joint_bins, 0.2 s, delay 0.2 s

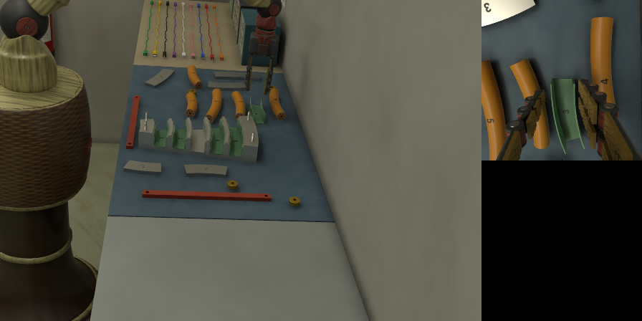R joints -26 45 18 60 0 57 117, 700 330 81, -2 -1 -100, 100 -2 -2, 47. Torso joints 274. Base. Camera 641 -1599 935, 1 86 -51, 99 4 10

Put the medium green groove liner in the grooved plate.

128 128 128 128 128 128 128 92 128 128 128 128
